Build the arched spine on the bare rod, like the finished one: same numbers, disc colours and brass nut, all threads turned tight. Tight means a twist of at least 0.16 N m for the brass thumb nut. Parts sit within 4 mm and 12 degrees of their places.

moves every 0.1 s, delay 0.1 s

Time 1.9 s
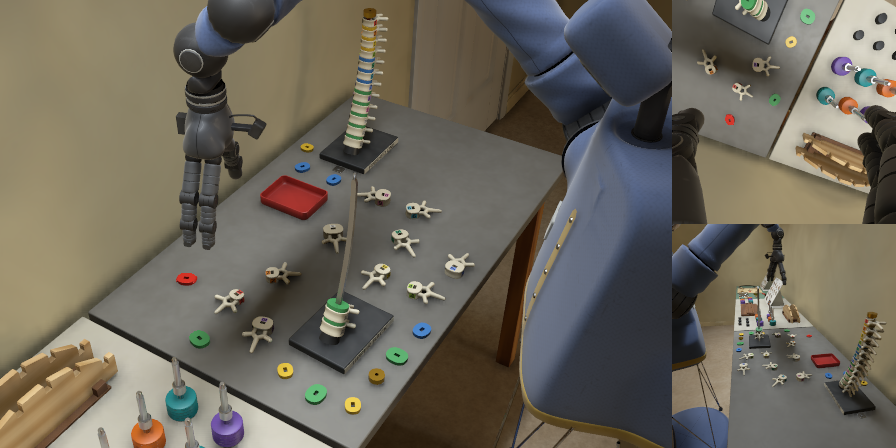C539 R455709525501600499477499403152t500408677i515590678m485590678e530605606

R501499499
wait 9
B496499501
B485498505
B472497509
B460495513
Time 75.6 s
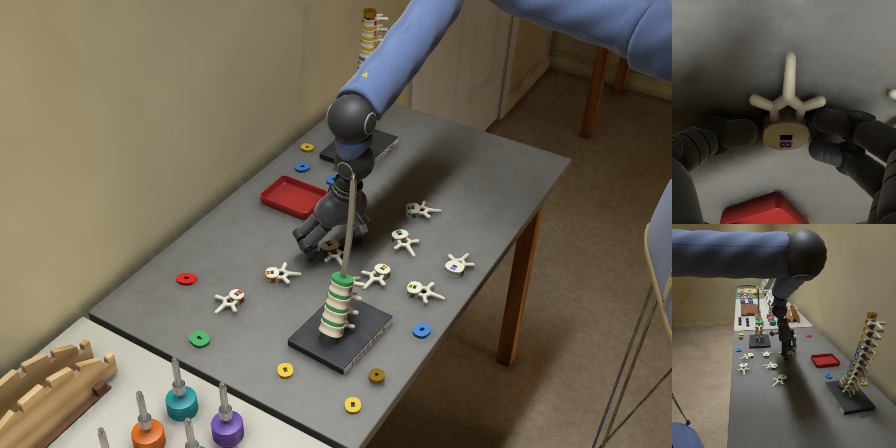C539 R501799601482597516412492453047t500465658i515534660m485534660e571669668

Rt500505501i500495500m500495500
Rt500499500
Rt500501498i500498498m500498498
Rt500504497i500495497m500495497
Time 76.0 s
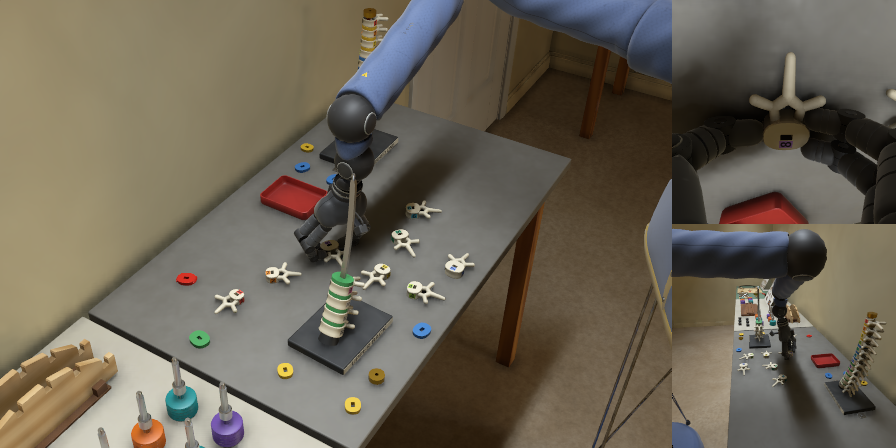C539 R500799601482597515412491453033t500471659i515527660m485527661e571669668

Rt500506497m500494497
Rt500507498i500494498m500494498
hold
hold
R501491499
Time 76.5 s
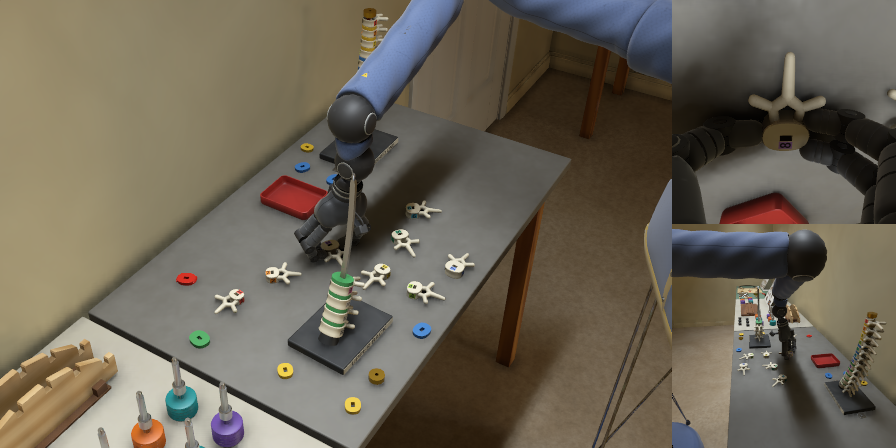C539 R500799601482597515412491453032t500472658i515526659m485526660e571669668

R502481499
R503467496500496500500
R505457491501492500500e506478504
R509451484501484500500e509473506
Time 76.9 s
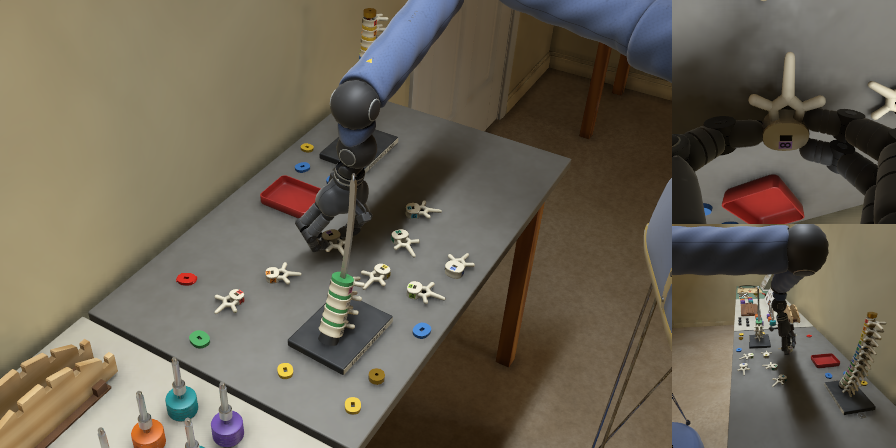C539 R501789600481597514414491449032t500472658i515526660m485526660e572666669

R513449478500477500500e511474506
R515448475500473499500e513475508
R516449473500470499500e514476508
R516449472500469499500e513476506
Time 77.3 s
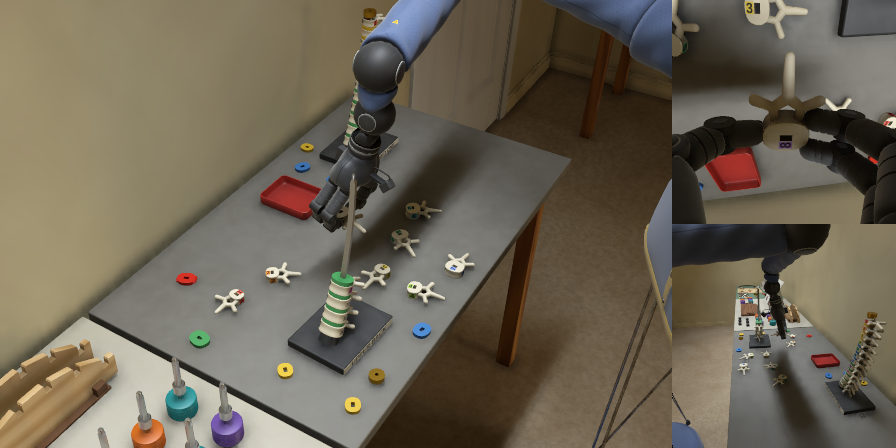C539 R506767590477597507437491422032t500472658i515526660m485526660e577653672

R516448471500469500500e513477505
R516448471500469499500e512477504
R515449471500469499500e511478503
R515449471500469499500e509477500
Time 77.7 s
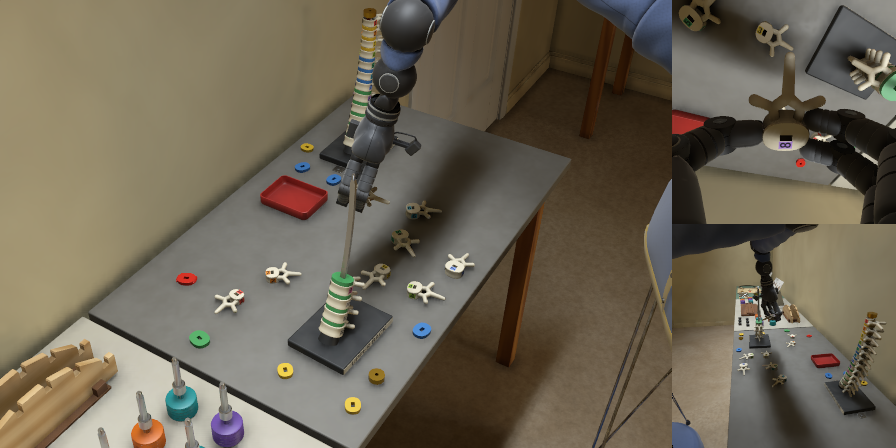C539 R513745577476597496480491402032t500472658i515526660m485526660e582642673

R515449471500470499500e508477498
R513450471500470499500e505479496
R512453470500470499500e502480493
R508455468500471499500e498479489
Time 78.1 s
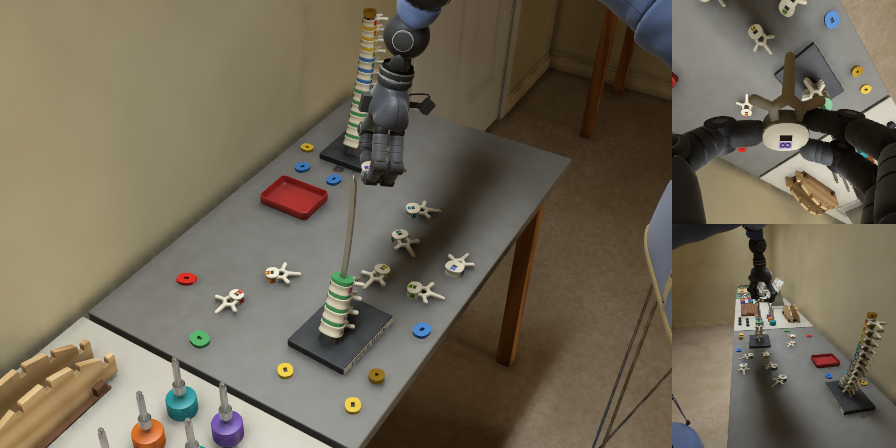C539 R519723565480597486526491404032t500472658i515526660m485526660e585631672

R503459467500471499500e495477484
R497466464500473499500e493468477
R490474463500475499500e488470472
R482484464500479499500e481483471
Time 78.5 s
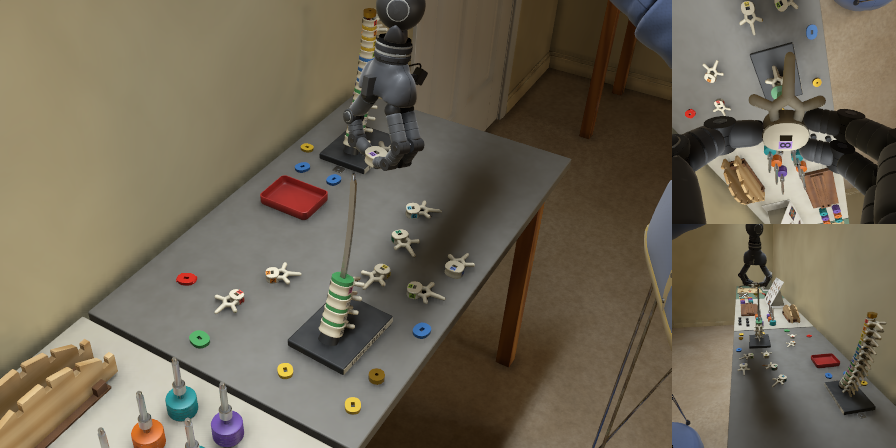C539 R519707550489597480563491423032t500472658i515526660m485526660e583618663

R478494467499484500500e477495472
R482498476499489500500
R489498485500493500500
R495498492500497501500
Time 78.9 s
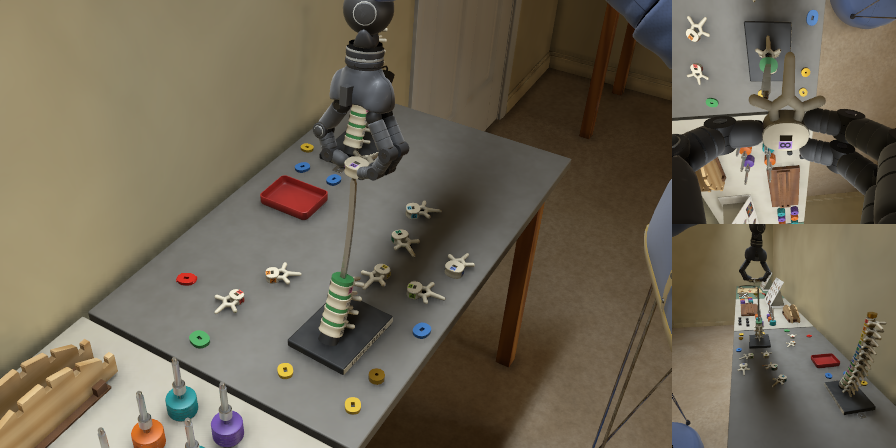C539 R510705538495597477579490439032t500472658i515526660m485526660e574612651

R499498495500499501500
hold
hold
hold
hold
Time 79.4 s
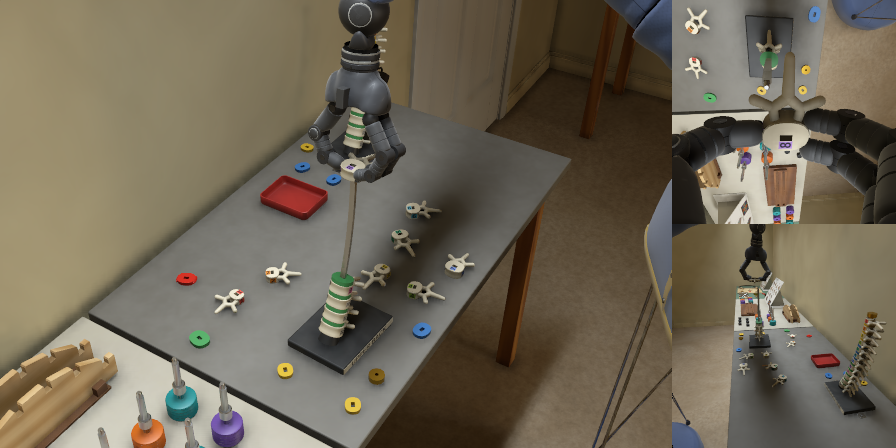C539 R509705537495597477580491441032t500472658i515526660m485526660e572612649

R501500505
R502501511
R503503515501499499500
R503504515
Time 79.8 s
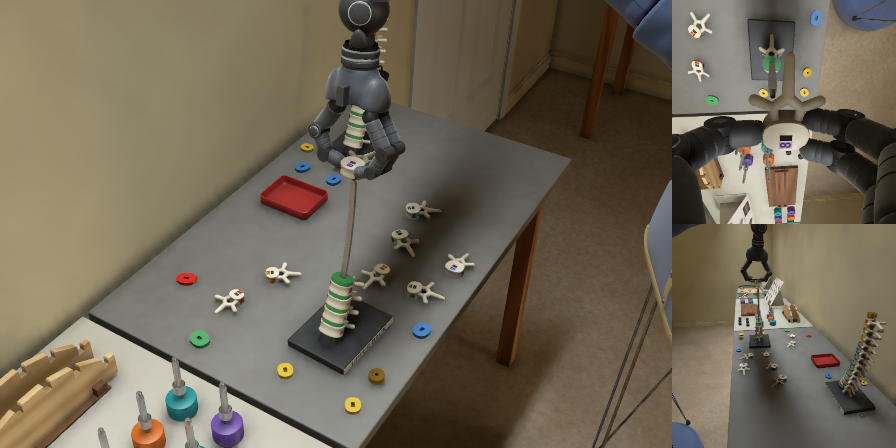C539 R509706540495597477580490441032t500472658i515526660m485526660e573613651

R502504511
R501505506
R501505501
R501505499
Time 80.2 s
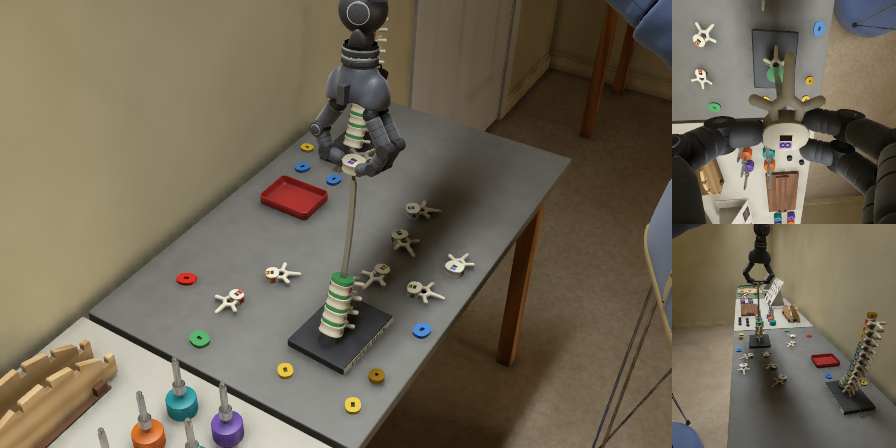C539 R510708545496597478580490441032t500472658i515526660m485526660e575615654

R501505499e500502501
R501505499
R501506499
R501509499
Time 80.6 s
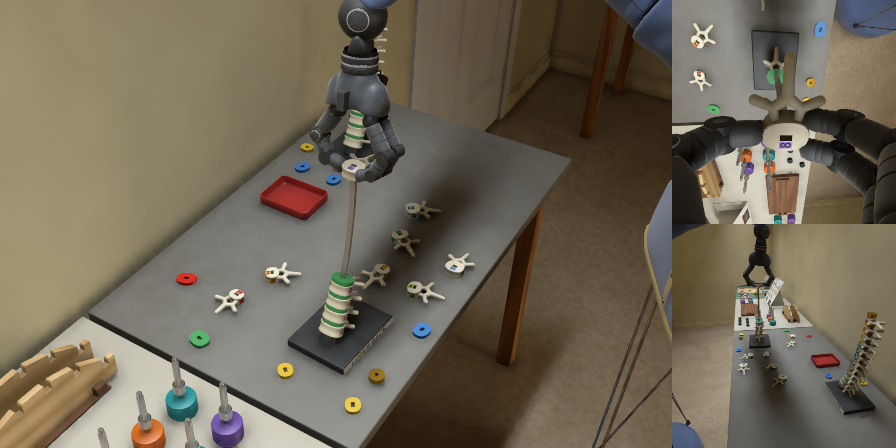C539 R510711545496597478580490441032t500472658i515526660m485526660e575615654

R501511499499500501500
R501513499498500501500
R501518498497500502500
R500525498496500503500
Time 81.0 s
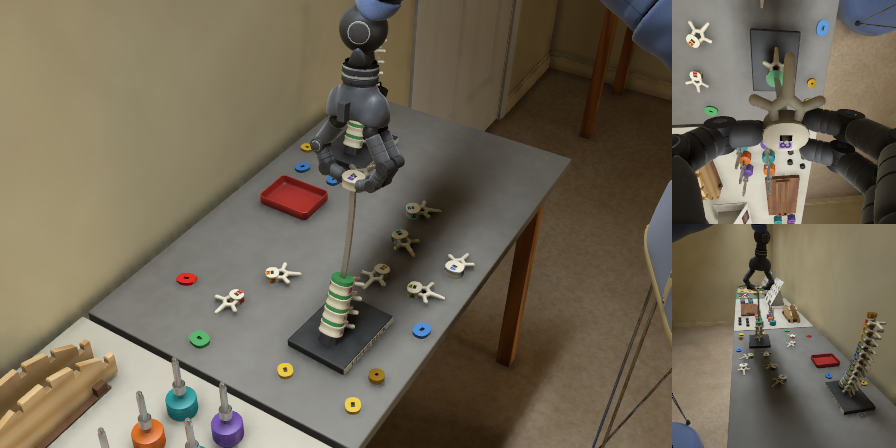C539 R510717545495597476580490441032t500472658i515526660m485526660e574619656

R500531498495500503500e502525516
R500535498494500503500
R499536496494500503500
R499536496494500503500
